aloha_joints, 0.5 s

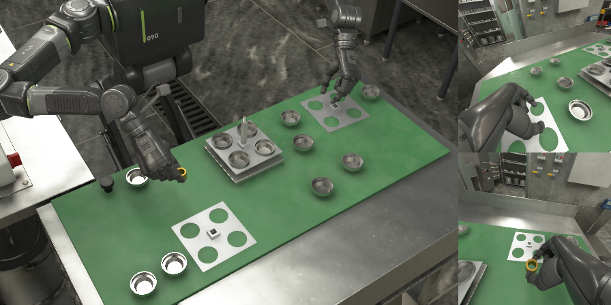R joints 89 62 -81 113 -119 59 -97, 539 -205 120, 12 45 -88, 97 -26 0, 13, tips 15 27 124, 15 65 125, 7 44 63, -10 42 57, -22 42 52. L joints 72 82 -70 108 97 -45 25, 471 321 82, -4 -45 -89, -100 9 0, 20, tips 15 -22 125, 15 -71 125, 6 -44 74, -10 -40 66, -21 -39 59. Torso joints 247. Base. Camera 1326 -574 1079, -58 38 -72, 54 84 1
[1.255, 1.435, -1.213, 1.892, 1.694, -0.789, 0.441, 0.21, 0.015, -0.022, 0.125, 0.015, -0.071, 0.125, 0.006, -0.044, 0.074, -0.010, -0.040, 0.066, -0.021, -0.039, 0.059, 1.551, 1.076, -1.407, 1.977, -2.079, 1.023, -1.695, 0.13, 0.015, 0.027, 0.124, 0.015, 0.065, 0.125, 0.007, 0.044, 0.063, -0.010, 0.042, 0.057, -0.022, 0.042, 0.052, 0.247, 0.000, 0.000, 0.000]

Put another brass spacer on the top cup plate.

[1.210, 1.464, -1.216, 1.800, 1.814, -0.762, 0.276, 0.21, 0.015, -0.022, 0.125, 0.015, -0.072, 0.125, 0.006, -0.044, 0.075, -0.010, -0.040, 0.067, -0.021, -0.039, 0.060, 1.666, 0.777, -1.399, 2.067, -2.146, 1.299, -1.374, 0.00, 0.015, 0.037, 0.123, 0.016, 0.055, 0.123, 0.007, 0.045, 0.063, -0.010, 0.042, 0.056, -0.021, 0.041, 0.052, 0.246, 0.000, 0.000, 0.000]
